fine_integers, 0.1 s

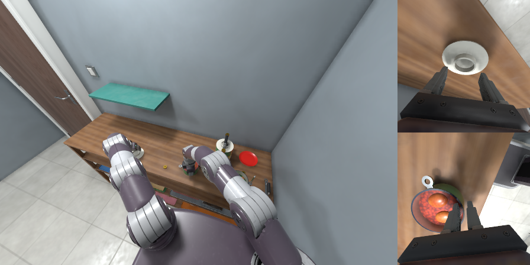R 406 210 55, 0 1 -100, -91 -41 0, 19. L 441 680 53, 38 23 -90, -50 87 1, 73. Base. Camera 20 30 862, 66 22 -72, 31 -95 0
40627,20992,5540,-26361,16956,41,1860,44149,67986,5296,-6902,26067,1710,7299,0,0,0

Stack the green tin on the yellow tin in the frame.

40662,20979,4836,-26333,16932,26,1860,44133,67986,5303,-6902,26067,1706,7299,-8,9,-2
